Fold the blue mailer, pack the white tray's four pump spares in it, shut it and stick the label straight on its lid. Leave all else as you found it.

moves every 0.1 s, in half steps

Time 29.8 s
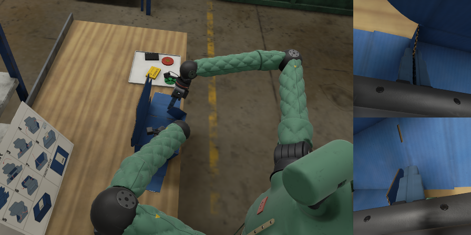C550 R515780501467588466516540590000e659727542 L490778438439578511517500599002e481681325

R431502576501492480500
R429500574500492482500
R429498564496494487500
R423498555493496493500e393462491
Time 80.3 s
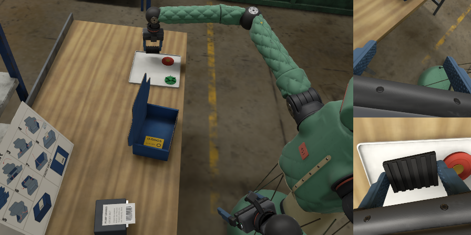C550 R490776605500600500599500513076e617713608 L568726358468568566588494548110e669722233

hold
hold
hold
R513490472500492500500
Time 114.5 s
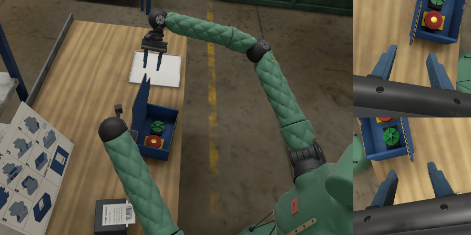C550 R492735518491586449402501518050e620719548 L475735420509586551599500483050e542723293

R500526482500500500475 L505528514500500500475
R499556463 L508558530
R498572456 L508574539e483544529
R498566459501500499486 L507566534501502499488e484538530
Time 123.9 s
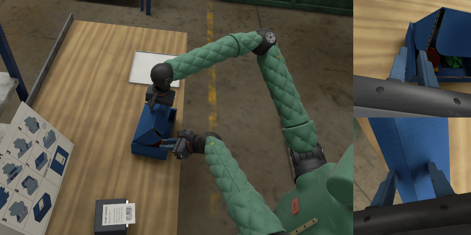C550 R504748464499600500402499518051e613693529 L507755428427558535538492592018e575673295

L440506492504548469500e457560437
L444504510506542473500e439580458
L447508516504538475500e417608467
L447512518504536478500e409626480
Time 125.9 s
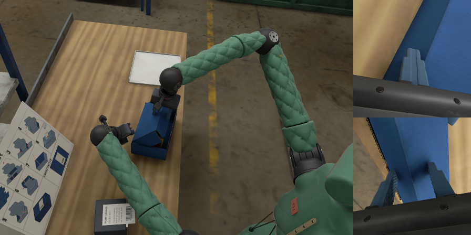C550 R506751464488599502402487518051e620695534 L477775458546565561575435512000e535753329

R524538494506500540500
R519538494506500540500
R517538495508500539500
R516538497508498539500
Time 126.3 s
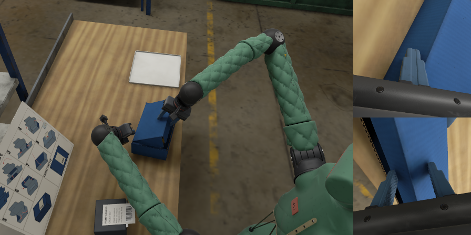C550 R511759463459591508410459516050e629701542 L478776458546565560575435512000e535754329

R513530496504498529500
R507516496
R507504496498500489511
R513498496495500464500
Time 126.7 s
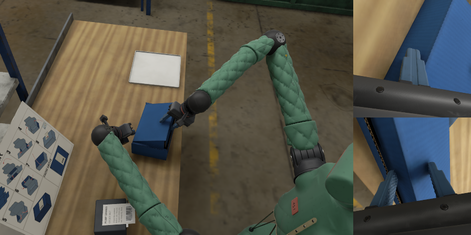C550 R513764463446584509418445515051e632704545 L478777459546565560575435512000e535754329

R522496494493500453528e460486477
R530496492491500449500
R532504493491500454500
R523514493493500466500
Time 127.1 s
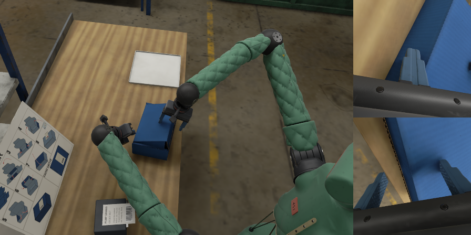C550 R518765462480598504404479517086e626701540 L478777459546565560575435512000e535753329

R516524497496500477500 L498486491
R509526498499500487500 L487468479
R506524497 L476448468
R503518497500500497500 L472436460
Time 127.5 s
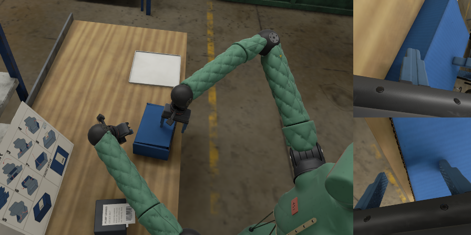C550 R520769461491600502402491517085e623701539 L476772456546565560575435512000e535751329

R503512497 L472434460
R501508499 L475442463
R501506499 L484460474
L494480487
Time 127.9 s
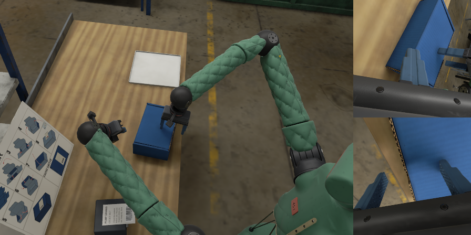C550 R520772461491600502402491517085e622702539 L469759448546565560575435512000e536746330

hold
L504498499
Le503504524
hold
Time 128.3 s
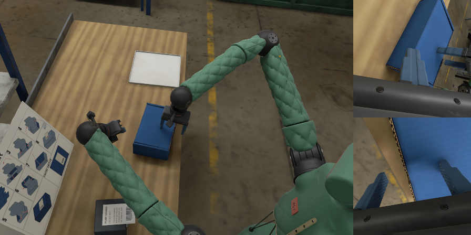C550 R520772461491600502402491517085e622702539 L469759448546565560575435512000e536746330

hold
hold
R501470499 L513496472492500512500
R497442503499500501460 L523498445486500526500e501470426
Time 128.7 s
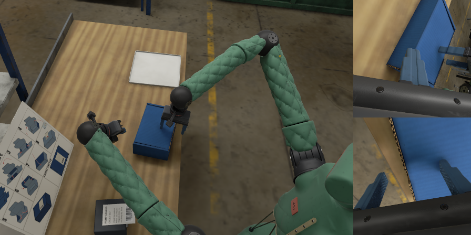C550 R520771462492600502402491517085e623701539 L470760446544568559577438514000e536744327

R469430520494500503460 L533496411479498540500e506448384
R437434543491500502460 L541498393473498551540e517434369
R421444555489500502460 L541498388472498555540e528424375
R418446558489500502460 L540498389469498555540e540420386
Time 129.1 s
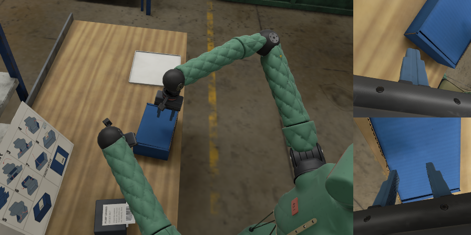C550 R511758467490599497402491518045e622701539 L476760428520586548591466522000e540729297

R426450553490500504463 L540496386469498555540e548418395
R440456541493500504500 L542492385469500555535e555420405
R457468527496500504500 L542490382469500555500e562424410
R475478514497500503500 L542488385470498554500e564430421
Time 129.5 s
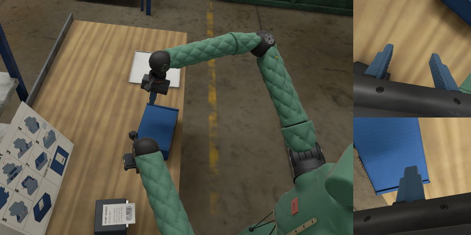C550 R495749479488599489402491518000e617701537 L485759401476594524595518525060e553709273

R490488507 L540488386470498554500e565436428
R497494503 L542486385469498555500e569438433
L543486389470498554500e565450441
L543484389470498554500e564458443
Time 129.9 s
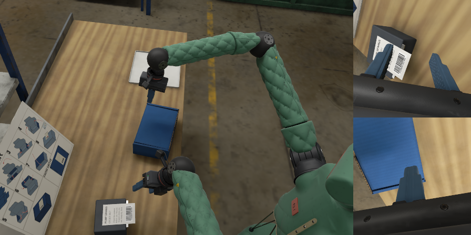C550 R493748480488599488402490518000e616702537 L494757377440580505579559518060e570695256

L539484400473498548500e552472453
L533486417478498541500e539482462
L523492442484498527500e522492480
L515494463489498518500
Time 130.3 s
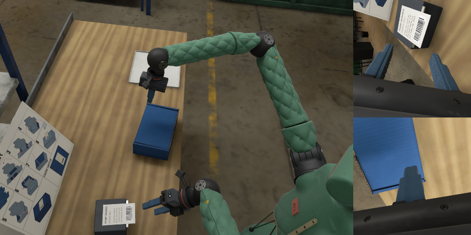C550 R493747480488599488402490518000e616702537 L500755361420559494559581508060e581690246

L508496482494498508500
hold
hold
hold
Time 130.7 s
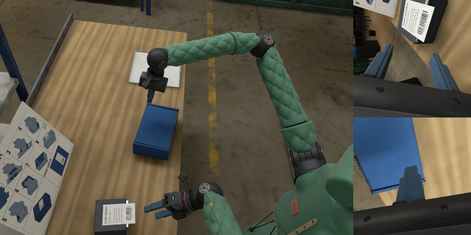C550 R493748480488599488402490518000e616702537 L502754357416554491554584506060e582689245

hold
hold
L500498500
hold
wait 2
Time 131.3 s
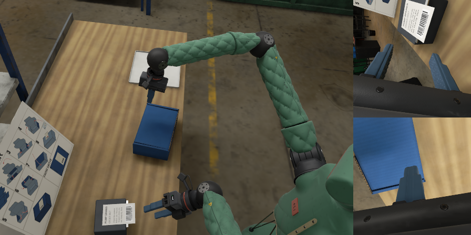C550 R493748480488599488402490518000e616702537 L501755358417554491554584506060e581689246

L486528518499500511470
L468558534497500521500
L449568533498500518500e432534561
L438556518499500514500e444536545
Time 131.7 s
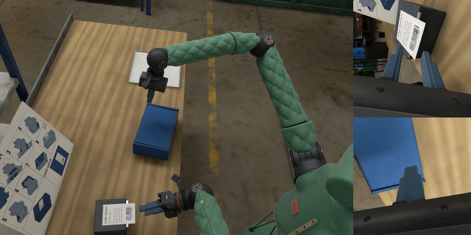C550 R493748480488599488402490518000e616702537 L494764363411546491545589505030e572693254

L445536501500500508500e459534526
L458522495e472528514
L475498493
L489484497
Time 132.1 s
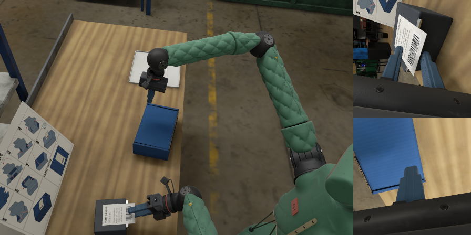C550 R493747480488599488402490518000e616702537 L485770363410542490542591504030e568697257

L499480499
L501488499500500500492
L503492497
L503494497500500500484
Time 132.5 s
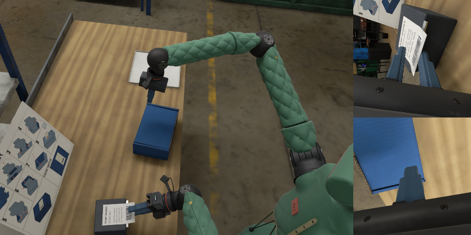C550 R493748480488599488402490518000e616702537 L484767364410542490542591504015e568697256

L504500499
L507506499501500501486
hold
L503500497500500500500
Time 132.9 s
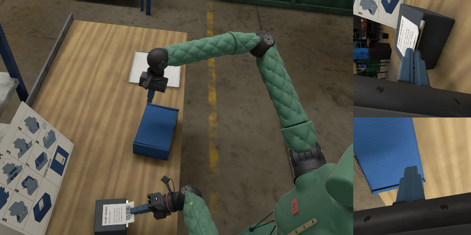C550 R493748480488599488402490518000e616702537 L485768364410542491542591505000e568697256

L503492497
L503482497
L500466497
L500450497e510484505
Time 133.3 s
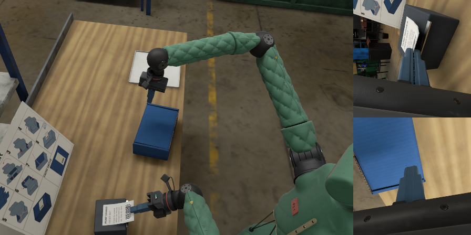C550 R493748480488599488402490518000e616702537 L485764363410542490542591504000e569696256

L500426497e518472502
L500414497e521472500
L500440497
hold
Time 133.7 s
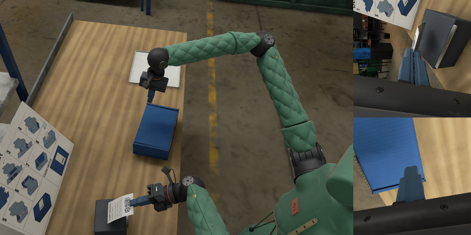C550 R493747480488599488402490518000e616702537 L484751363410542490542591504000e575690254

hold
hold
L511492528
L521486559500502503500e477492555
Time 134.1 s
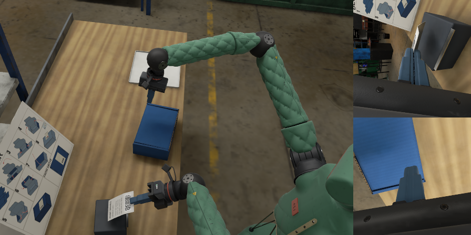C550 R493747480488599488402490518000e616702537 L485750367410542491542591504000e574689256

L528482594501504504500e473484581
L534480612501506504500e471482596
L535480619500506506500e469484603
L533484621500508506500e470490607
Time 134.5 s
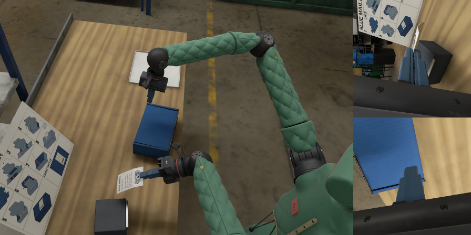C550 R493748480488599488402490518000e616702537 L492747392408539494539592503000e570684275

L533488624501512510500e472496606
L532490622501516513500e473502602
L532496622501518513500e473508602
L533502624501516513500e474512606
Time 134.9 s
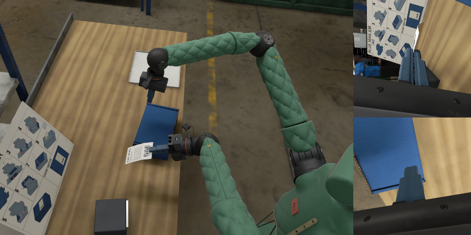C550 R493747480488599488402490518000e616701536 L498746419405531505531595499000e566682296

L534510622502514511500e478516611
L537514620502512509500e483520612
L540516623501510507500e485522618
L540516620500510508500e488526615
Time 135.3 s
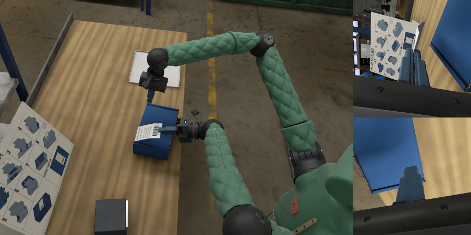C550 R493748480488599488402490518000e616701536 L506750446404525513525597497000e563684320

L536514602500510508500e493526600
L529512584501508507500e495526585
L521506559501506504500e495522561
L515504538e495518542
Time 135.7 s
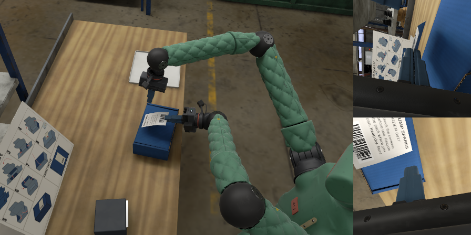C550 R493748480488599488402490518000e616701536 L511753462404521517521598496000e564687337

L506498513501502501500
hold
hold
hold
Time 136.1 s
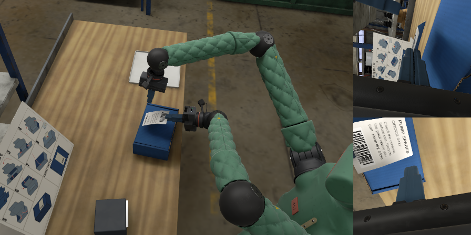C550 R493748480488599488402490518000e616701536 L512753464404521518520598496000e564688338

R504512486 L498516504
R506526473 L495536507
R504534469 L497540503
R504532469 L503532497e489524521
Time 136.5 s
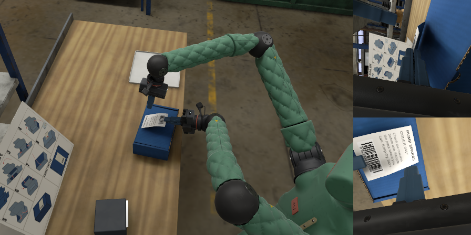C550 R493754475488599488402490518000e615702536 L511760465404521518520598496000e562692341

R506530468 L509526495
R506530468 L513524496
R504530469 L511522498
R504534472 L511520498
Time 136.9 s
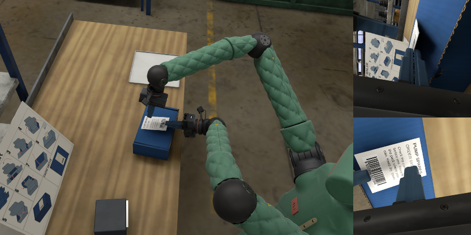C550 R494760470488599488402490518000e613702535 L512765464404521518520598496000e561694343

R502540482499500501500 L510512496
R503544492 L509508498
R503534497 L506502497
R503522500
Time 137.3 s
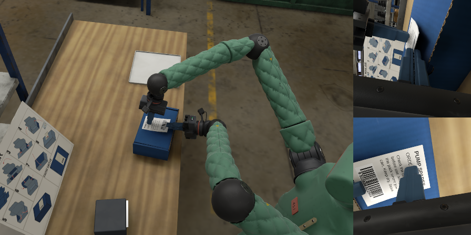C550 R494769467488598488402490518000e611705536 L514768464404521518520598496000e560695344

R501510499 L502494496
R501506499 L503492497500498500512
hold
R501506499 L503496497
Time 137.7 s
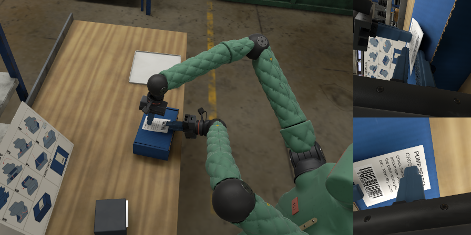C550 R494770467487598488402490518000e611705536 L514767464404521518520598496012e560695344

hold
hold
hold
hold
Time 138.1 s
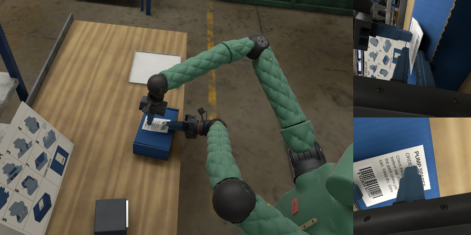C550 R494770467487598488402490518000e611705536 L514767464404521517520598496012e560695344

L513494496
L529492493e505496506
L549490488e511488506
R501502499 L560484483500500500540e510486502
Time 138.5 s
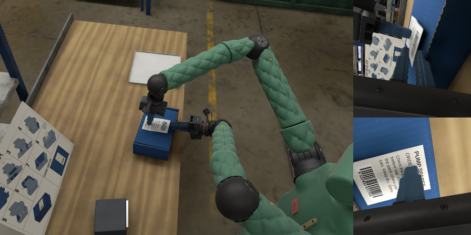C550 R494770467488598488402490518000e611705536 L521766463404521518520598496012e562692344

R501490499 L551470467500500500540e508480479
R507476499 L532458449500500500540e507474456
R533476492e512508511 L523450439500500500536e507472445
R557486486e526512523 L522448437e510472442
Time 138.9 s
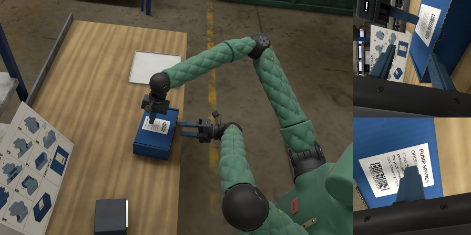C550 R497768467488598488402490518000e613705537 L527759454404521518520598496053e565685335

R550504490 L523450439e510476442
R526512496 L523452445e510478445
R506518497 L512472465
R500514497
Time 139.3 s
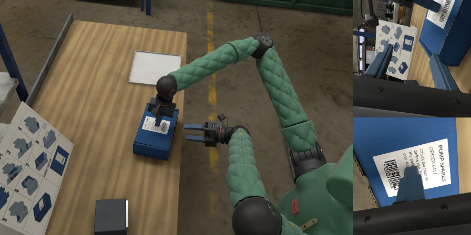C550 R503771466488598488402490518000e617706540 L531750443404521518521598496061e568679323

R501506499
R501500499
R501488499 L503496497
R506478497
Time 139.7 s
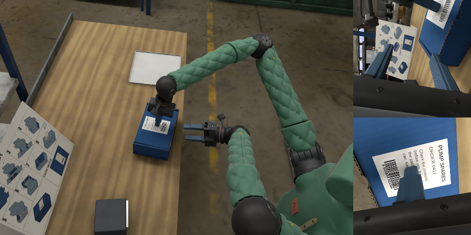C550 R503770466488598488402490518000e617706540 L531751443404521518521598496061e568679323

R536476492
R562488488
R550502490
R524514494
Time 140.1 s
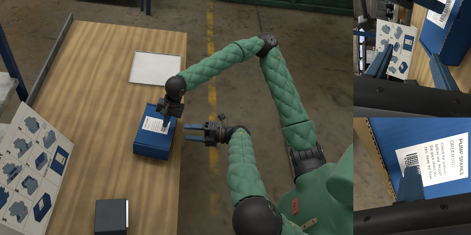C550 R512768464487598488402489518000e623707543 L532750443404521518520598496061e568679323

R506516495
R502514496
R501506499
hold
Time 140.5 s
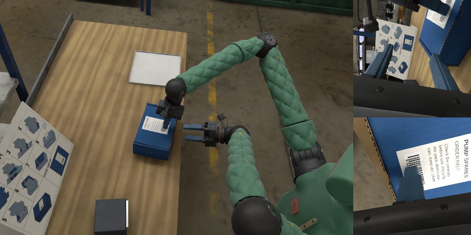C550 R512771464487598488402490518000e622708543 L531750443404521518521598496061e568679323

hold
hold
R503482500
R503460500501500499540
R506432500500500500540
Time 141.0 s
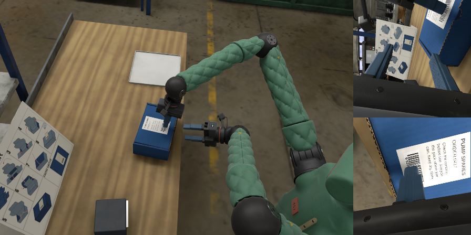C550 R512768465488599488402490518000e623706543 L531751443404521518521598496061e568679323

R511416503500500500540
R519410515500500500540e515492502
R526412525500500500540e521500508
R530420530500500500532
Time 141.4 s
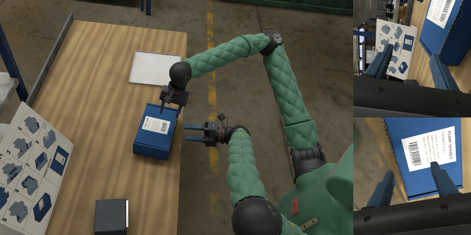C550 R516750468488598488402490518069e628704543 L531750443404521518520598496061e568679323

R530418530
R526428525
R523440520
R515456514
